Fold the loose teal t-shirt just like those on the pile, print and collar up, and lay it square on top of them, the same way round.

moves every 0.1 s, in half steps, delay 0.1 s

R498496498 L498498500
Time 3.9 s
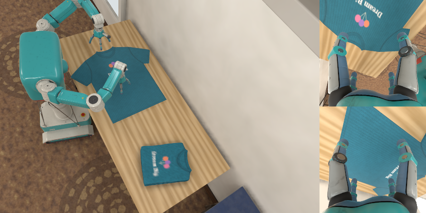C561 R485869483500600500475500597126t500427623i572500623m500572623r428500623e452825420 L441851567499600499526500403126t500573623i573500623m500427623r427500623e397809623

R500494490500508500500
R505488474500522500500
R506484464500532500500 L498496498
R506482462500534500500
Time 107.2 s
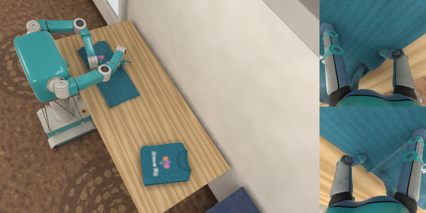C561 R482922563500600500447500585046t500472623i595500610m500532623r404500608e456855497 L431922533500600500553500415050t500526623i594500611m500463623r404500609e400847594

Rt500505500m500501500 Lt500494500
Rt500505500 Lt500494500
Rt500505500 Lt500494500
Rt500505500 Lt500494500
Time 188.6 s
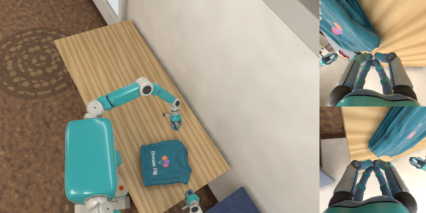C561 R611887300507577563510436576005t500490624i508500624m500508625r493500625e542851236 L595888413526576440471565570007t500513623i508500624m500492624r492500624e523804442

R498536500t500506499e500546502 L498534498t500495500i495500499r505500499e500538502
R498534498t500505497i491500496m500490495r509500496e500546502 L498534500t500495500e502536502
R498534498t500506496i490500495r510500495e500544502 L498534500t500494499e502536502
R498534500m500490495e500544502 L498534500t500496498i492500496m500508496r508500496e502536502
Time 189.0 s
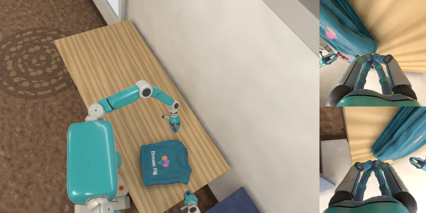C561 R611896300507577563510436576002t500492625i507500625m500507625r493500625e542861236 L595896413526576440471565570003t500509624i507500625m500492625r493500625e524812443

R498536500m500490495e500546502 L498536500t500494497i490500495m500511495r510500495e502538502
R498536500e500546502 L498538500e503538503
R500534500e500544502 L498534498m500510495e501536504
R500530498t500505497r509500495e502544502 L500528498t500495497e501532504
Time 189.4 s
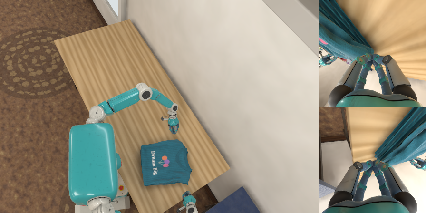C561 R611905300507577563510436576001t500492624i506500625m500507625r494500625e542871237 L595905413525576440471565570001t500508624i507500625m500493625r493500625e524820443

R498522498e502542500 L500520500e501526504
R498510500r508500495e502530500 L498510500i491500495r509500495e500514502
Rm500491495 Lm500509495e502506500
hold
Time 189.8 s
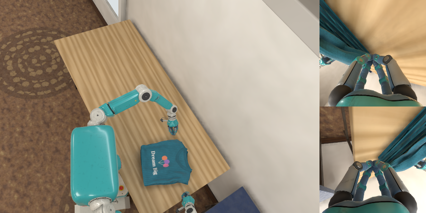C561 R611910300507577563510436576001t500492624i506500625m500507625r494500625e542880237 L595911413525576440471565570001t500508624i507500625m500493625r494500625e524826444

Ri492500495 Li492500495r508500495
Rr508500496
hold
L500500498
